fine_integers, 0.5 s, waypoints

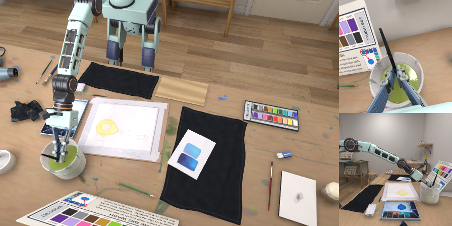R 935 103 111, 78 10 -62, 12 -99 -1, 8. Base. Camera 1142 615 936, -52 -17 -84, -28 96 -2
93507,10332,11078,-27649,-1653,-13478,838,0,0,0

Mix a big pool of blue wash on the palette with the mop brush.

93452,10317,10809,-27709,-1583,-13378,21,-1,-12,0
